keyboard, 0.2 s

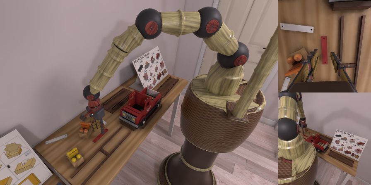R -229 738 602, 0 100 0, 83 0 -56, 38. Base. Camera 799, 1 60 80, 100 -1 0

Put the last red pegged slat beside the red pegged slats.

> d1 f13 w1
